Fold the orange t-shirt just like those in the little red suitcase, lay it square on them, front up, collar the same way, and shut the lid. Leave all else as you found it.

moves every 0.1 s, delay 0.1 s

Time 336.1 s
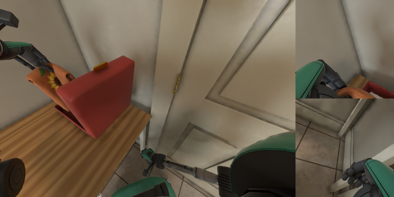C545 R506711297499599488435509576060t515510624i521584626m504584625r487585621l473586609e576602257 L404552343521593531550517415000t515460623i517445625m504446625r488451622l473450609e411579255 E483538

hold
hold
hold
hold
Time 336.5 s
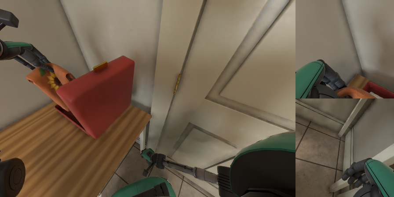C545 R506711297499599488435509576060t515510624i521584626m504584625r487585621l473586609e576602257 L404552343521593531550517415000t515460623i517445625m504446625r488451622l473450609e411579255 E483538

hold
hold
hold
hold
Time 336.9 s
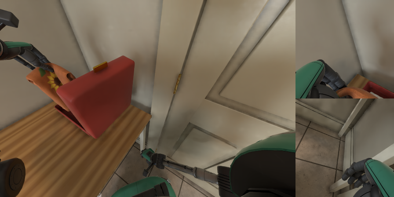C545 R506711297499599488435509576060t515510624i521584626m504584625r487585621l473586609e576602257 L404552343521593531550517415000t515460623i517445625m504446625r488451622l473450609e411579255 E483538

hold
hold
hold
hold
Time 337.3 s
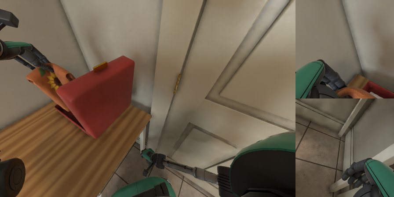C545 R506711297499599488435509576060t515510624i521584626m504584625r487585621l473586609e576602257 L404552343521593531550517415000t515460623i517445625m504446625r488451622l473450609e411579255 E483538

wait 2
L501499500499499499500
L502499501498498498500
L504499501497497498500
L504500501497497498500
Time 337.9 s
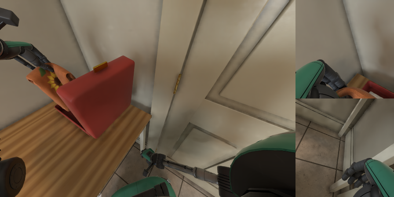C545 R506711297499599488435509576060t515510624i521584626m504584625r487585621l473586609e576602257 L405552343522593530551515415000t515460623i517445625m504446625r488451622l473450609e412579256 E483538

L504499501497497497500
L503499501497497497500
L503499502497496497500
L504499502497496497500
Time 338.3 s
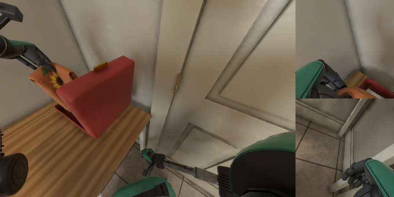C545 R506711297499599488435509576060t515510624i521584626m504584625r487585621l473586609e576602257 L407552343525593527555510417000t515460623i517445625m504446625r488451622l473450609e413577258 E483538

L505499502496496496500
L505499502496496496500
L505499502496496496500
L505499501496496496500
